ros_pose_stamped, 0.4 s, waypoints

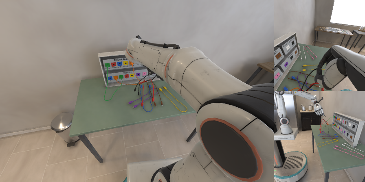R 599 -34 310, 47 -2 -88, -3 -100 0, 0, tips 25 57 155, 27 74 157, 9 64 89, -14 61 79, -31 59 72. Base. Camera 23 149 731, 71 -7 -70, -10 -100 0
pose: {position: {x: 0.5986, y: -0.0340, z: 0.3098}, orientation: {x: 0.970, y: -0.015, z: 0.242, w: 0.005}}
gripper: {position: 0.0000}
thumb: {thumb_x: 0.0251, thumb_y: 0.0574, thumb_z: 0.1547}
index: {index_x: 0.0267, index_y: 0.0740, index_z: 0.1567}
middle: {middle_x: 0.0093, middle_y: 0.0641, middle_z: 0.0891}
ring: {ring_x: -0.0142, ring_y: 0.0607, ring_z: 0.0794}
little: {little_x: -0.0314, little_y: 0.0591, little_z: 0.0719}
base: {forward: 0.0000, left: 0.0000, turn_left: 0.000}

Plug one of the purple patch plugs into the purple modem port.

pose: {position: {x: 0.5988, y: -0.0391, z: 0.3200}, orientation: {x: 0.970, y: -0.017, z: 0.243, w: 0.006}}
thumb: {thumb_x: 0.0292, thumb_y: 0.0842, thumb_z: 0.1373}
index: {index_x: 0.0323, index_y: 0.0489, index_z: 0.1382}
middle: {middle_x: 0.0093, middle_y: 0.0635, middle_z: 0.0897}
ring: {ring_x: -0.0148, ring_y: 0.0604, ring_z: 0.0796}
little: {little_x: -0.0305, little_y: 0.0591, little_z: 0.0722}
